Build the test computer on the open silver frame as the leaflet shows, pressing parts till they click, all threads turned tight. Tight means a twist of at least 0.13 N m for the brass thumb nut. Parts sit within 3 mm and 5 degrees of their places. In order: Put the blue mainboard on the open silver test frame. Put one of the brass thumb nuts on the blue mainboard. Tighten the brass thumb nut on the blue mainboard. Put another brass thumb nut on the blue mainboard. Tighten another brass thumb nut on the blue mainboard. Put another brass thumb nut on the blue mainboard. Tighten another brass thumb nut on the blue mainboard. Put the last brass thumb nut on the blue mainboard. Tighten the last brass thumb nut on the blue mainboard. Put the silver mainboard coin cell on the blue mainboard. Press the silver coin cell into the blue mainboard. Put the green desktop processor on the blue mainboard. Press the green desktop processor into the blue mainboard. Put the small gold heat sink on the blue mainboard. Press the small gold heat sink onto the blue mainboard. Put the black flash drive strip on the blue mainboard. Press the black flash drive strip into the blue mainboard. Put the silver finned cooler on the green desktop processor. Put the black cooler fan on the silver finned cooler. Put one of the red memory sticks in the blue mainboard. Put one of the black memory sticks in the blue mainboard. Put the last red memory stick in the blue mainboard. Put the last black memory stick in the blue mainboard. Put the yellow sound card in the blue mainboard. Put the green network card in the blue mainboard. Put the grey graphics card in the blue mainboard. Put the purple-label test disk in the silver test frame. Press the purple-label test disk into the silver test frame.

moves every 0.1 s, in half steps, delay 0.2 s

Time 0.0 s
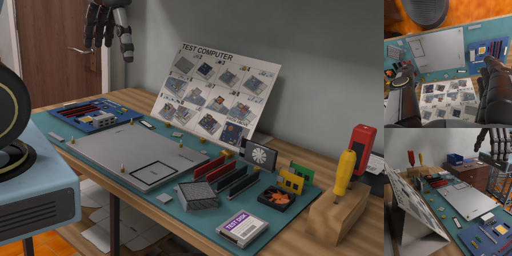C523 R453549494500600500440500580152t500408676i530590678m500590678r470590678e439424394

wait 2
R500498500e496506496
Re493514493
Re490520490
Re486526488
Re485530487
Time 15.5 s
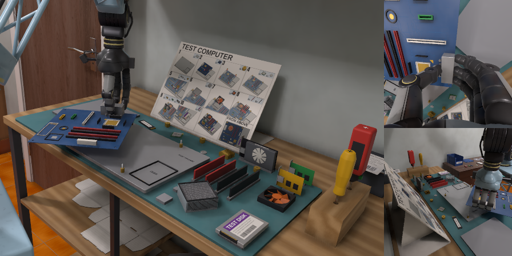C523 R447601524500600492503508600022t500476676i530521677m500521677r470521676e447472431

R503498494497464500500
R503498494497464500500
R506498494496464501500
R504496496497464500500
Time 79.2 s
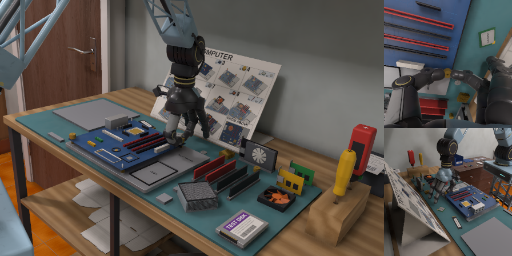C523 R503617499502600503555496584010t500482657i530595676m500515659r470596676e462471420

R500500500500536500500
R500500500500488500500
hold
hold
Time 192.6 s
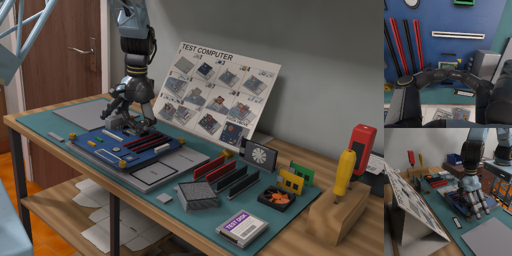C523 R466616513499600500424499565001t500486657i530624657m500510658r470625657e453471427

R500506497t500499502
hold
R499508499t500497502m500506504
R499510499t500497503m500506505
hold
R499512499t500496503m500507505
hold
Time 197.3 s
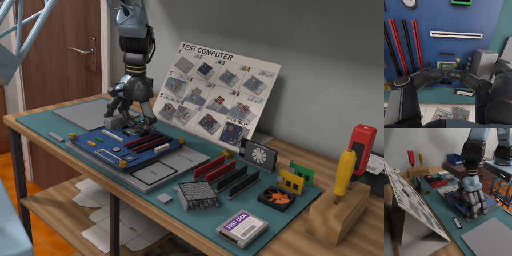C523 R466616514500600500424500565004t500480656i530602672m500507657r470600673e452471427

R506504492
hold
hold
R503504497
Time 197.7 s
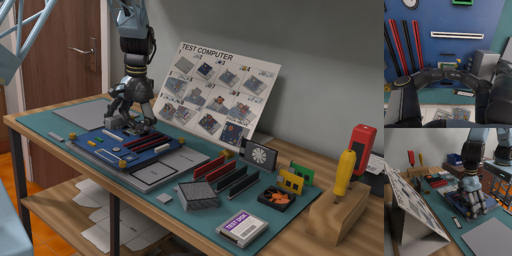C523 R466616513500600500425500566004t500481656i530606670m500508657r470600673e453471427

R503506497
hold
hold
R503508497
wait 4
R502502496i500494503m500501501r500502500
R502498496t500496501i500502499m500508502r500509495
R503494497t500490502i500509494m500517502r500516490
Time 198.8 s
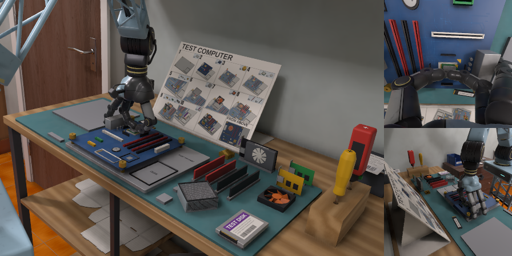C523 R466616513499600500425500566003t500481656i530607670m500508657r470600673e453471427

R503492497t500488503i500510493m500520502r500516489
Rt500490502i500508495m500517501r500515490
Ri500511491m500514502r500510493
Rm500513502r500507494
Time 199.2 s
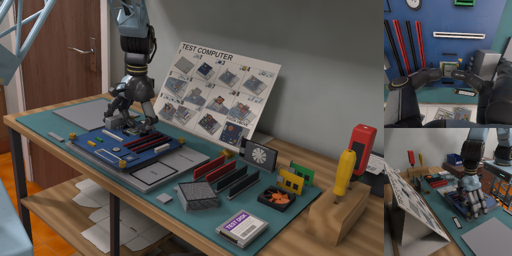C523 R467615513500600500425500566021t500474658i530614665m500519659r470613665e452470426

Rt500492502i500504496m500509502
R493500504t500501499i500502498m500503501r500499501
R487502510i500500499r500499501
R481504515i500499501m500491500r500499501
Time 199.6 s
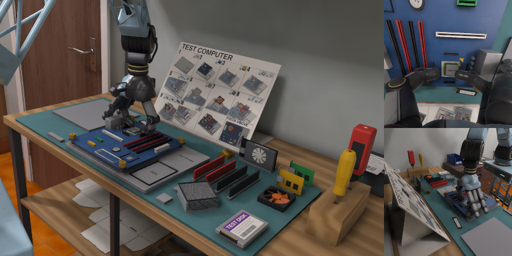C523 R468615512500600500424500566033t500469658i530620661m500525658r470622660e453470426

R484504512t500503499i500498502m500493501r500496503
Ri500497502r500494505
Rt500503499i500496503m500500502r500494505
R496506501t500503499i500496503m500500502r500493505
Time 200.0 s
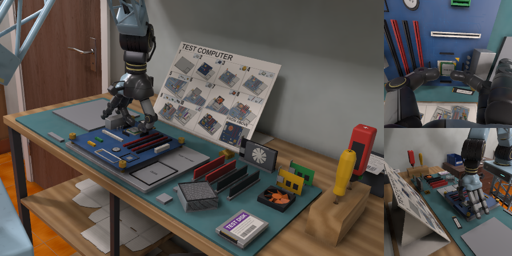C523 R466614514500600501424499565020t500470657i530617664m500513656r470619662e452470426

Rt500504500i500494504m500499502r500496503
Rt500504500i500495503m500499502r500497502
Rt500504500m500499502r500497502
Rt500504499i500496502m500500501r500498501
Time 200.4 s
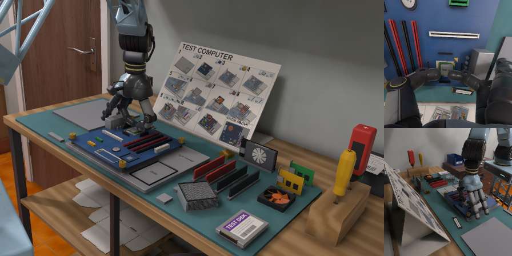C523 R465614514500600500424500565013t500473657i530612667m500509656r470612668e452470427

Rt500504500i500495503r500497501
Rt500504500i500494503r500497502
Rt500503500i500495503r500495503
Rt500503500i500496502r500494503
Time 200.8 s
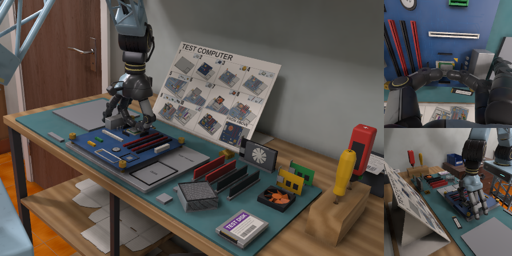C523 R465615514500600500424500565006t500477657i530606671m500507657r470609669e452470427

Ri500497501r500497501
Rr500498501
R497506500r500497501
R497510500t500504501i500521487m500507504r500519487
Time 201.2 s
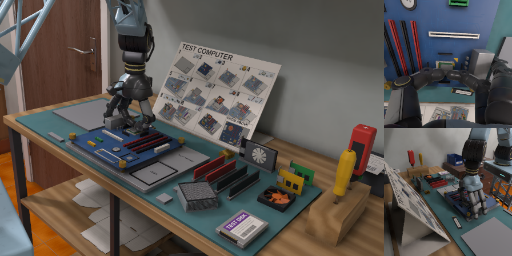C523 R465615514500600500424500565003t500481657i530600674m500507657r470603672e452470427

R499510501i500522486m500508505r500519487
Ri500518487m500510505r500519487
R499506499t500502500i500509492m500510504r500509493
R500506497m500510504
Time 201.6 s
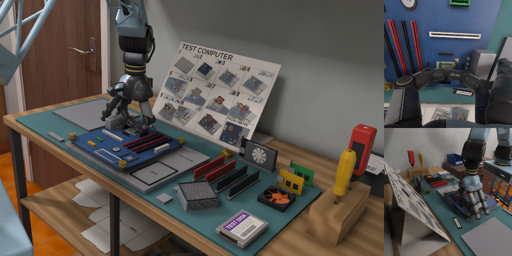C523 R465615514500600500424499565001t500484658i530618663m500508658r470618662e452471427

R500506497m500509504
Rm500508503
R496506501m500507503
hold
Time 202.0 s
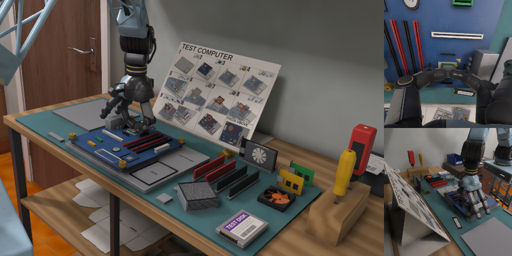C523 R466615513500600500424499565005t500485658i530624657m500513660r470625657e453470427

R496508501
hold
hold
R496510501m500506503
hold
hold
Rm500506504
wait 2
R496504501t500496500m500511504
R496500501t500493500m500515503
R494496503t500489500m500520503
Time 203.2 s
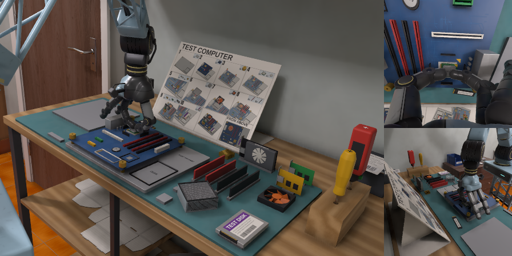C523 R466615513499600501424499565005t500485658i530624657m500513660r470625657e453470427

R494494503t500488501m500525502
R493496504t500489501m500526501
Rm500525501
Rt500496500m500524501
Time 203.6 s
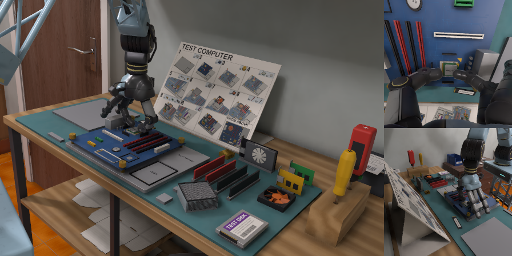C523 R467614513500600500425500566025t500474658i530624657m500522660r470625657e452470426

Rm500523502
Rm500522503
Rt500504500m500512504
R488496508t500505500m500502503
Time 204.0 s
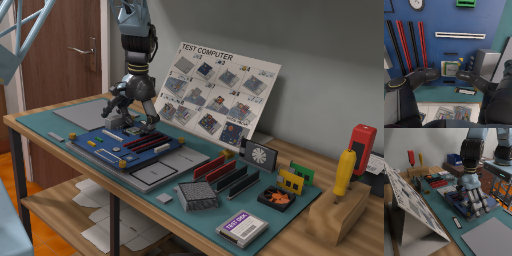C523 R467614512499600500425499566035t500469658i530624657m500527657r470625657e453470426

R490488507m500500503
R491484505497500497500m500499503
R494482503497504497500t500501499i500499501m500501501r500499501
R496488501499514499500t500503499i500495504m500498499r500495504
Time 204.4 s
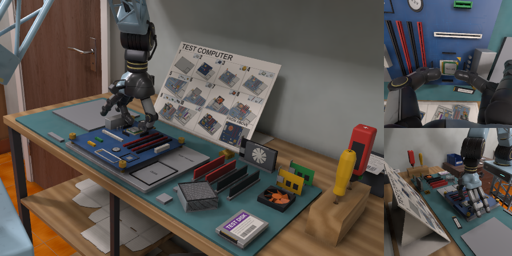C523 R466612513500600500424500565028t500473658i530624657m500524659r470625657e452469425

R499496501500528500500t500503499i500493506m500496498r500492507
R500500500500546500500t500499500i500502499m500500501r500502498
R500502503499558499500
R497504503499564499500
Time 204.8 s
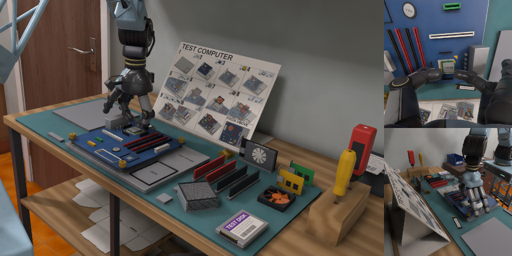C523 R466611513500600500435501576024t500475657i530619661m500522659r470619662e450468425

R496506504501566499500t500499500r500504496
R494504503501568499500
R494502503500568500500
R496504504500566500500r500504496
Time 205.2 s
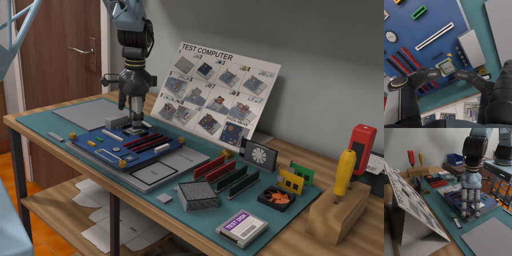C523 R465611514501600499479501598027t500473658i530624657m500524660r470622659e445468428

R497506503500566500500
R496504501500564500500r500503497
R497504503500560500500
R499504501500550500500
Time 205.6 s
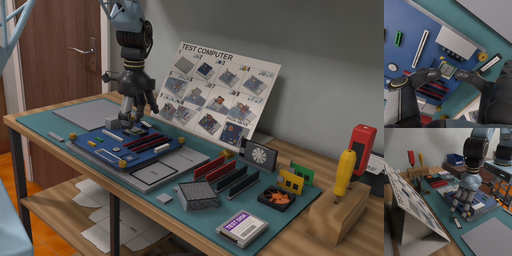C523 R464612515501600499530501596027t500473657i530624658m500524660r470622660e439468431

R499502501500538500500
R500500500500526500500r500503497
R499500499500514500500
R500502500500506500500
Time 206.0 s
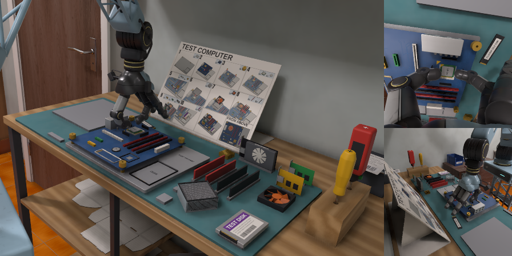C523 R464613515500600498561501580027t500473657i530624658m500524660r470621660e436469433

R500500500r500503497
hold
Rr500503497
R501500499r500503497
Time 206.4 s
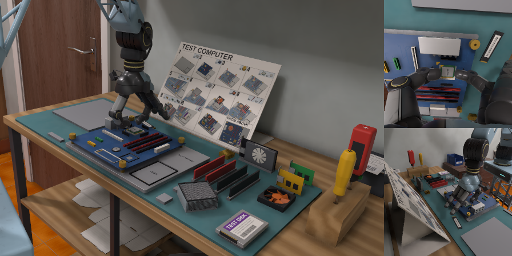C523 R464613515500600498564501577027t500473657i530624658m500524660r470619662e435469433

R504504496r500503497
R509510492503502500500r500507494
R507512493
R506512497
Rr500503497
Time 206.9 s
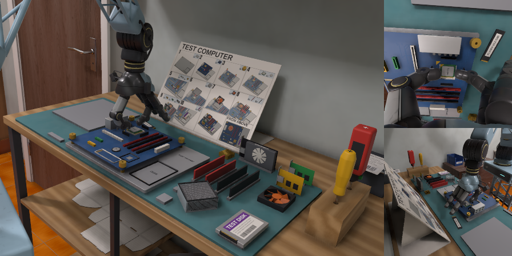C523 R465614515500600499564501576027t500473657i530624658m500524660r470618663e435469433

hold
R499502499
hold
hold
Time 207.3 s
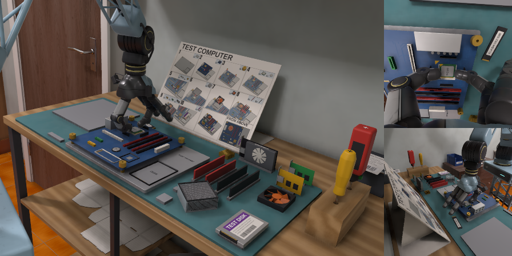C523 R466615514500600500565500576027t500474657i530624658m500523659r470624657e436469433

Rm500501501
Rt500501501m500499501
R500500500t500505501m500496501
hold
Rm500495500
Rt500504500m500495500
Rm500495500
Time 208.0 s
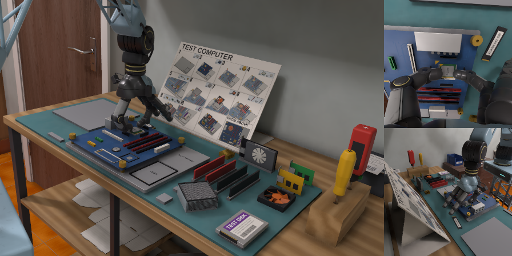C523 R466615514500600500565500576020t500477658i530624658m500520660r470625657e436469433

Rt500503500m500495500
Rt500503500m500495500
Rt500504500m500495500
Rt500504500m500495500
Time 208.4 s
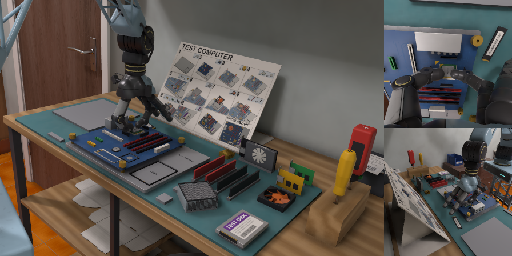C523 R465615514500600500565500576011t500480658i530624658m500514660r470625657e436469433

Rt500504500m500495500
Rt500504500m500496500
Rt500504500
Rt500504500
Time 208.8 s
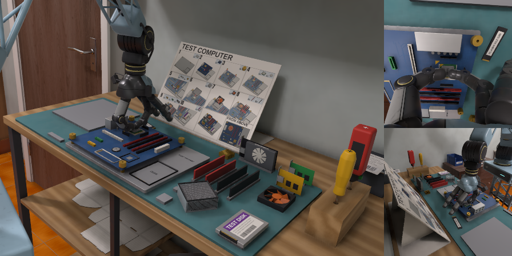C523 R465615514500600500565500576001t500485658i530624658m500509660r470625657e436469433

Rt500504500
R500500500t500499500
Rt500501499i500499501m500496498r500498502
Rt500502498i500495504m500494497r500493506
Ri500492507
Ri500492507r500492506
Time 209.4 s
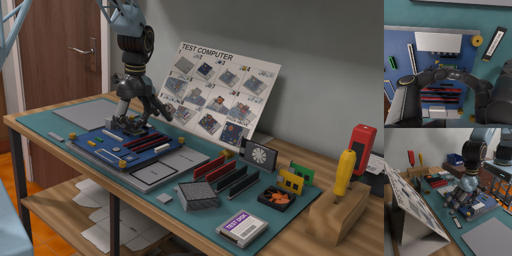C523 R465615514500600500565500576000t500487658i530624658m500508660r470624657e436469433

Ri500492506r500492506
Rr500492506
Ri500495503r500492505
Ri500495503r500492505
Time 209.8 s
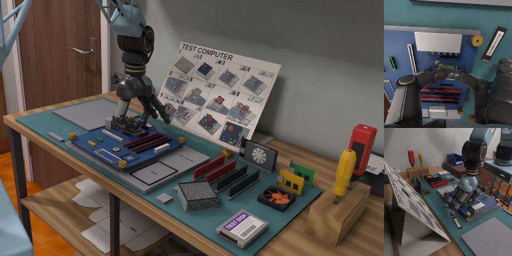C523 R465615514500600500565500576000t500487658i530615665m500507660r470615664e436469433

Ri500494504r500493504
Ri500495503r500494503
R500498500t500498500i500501499m500502499r500502499
R499494501t500489500i500512492m500513500r500513491
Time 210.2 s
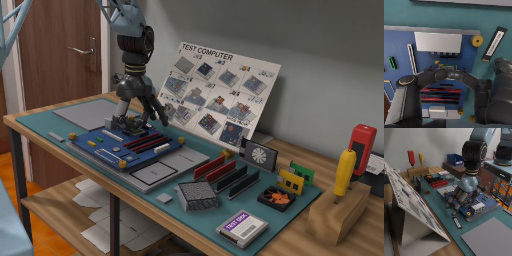C523 R465615514500600500565500576000t500487657i530608669m500507660r470606671e436469433

R488494508t500484502i500516489m500520500r500516489
R480496514t500485501i500514489m500518501r500516489
R483498511t500490500
Ri500505496r500506495
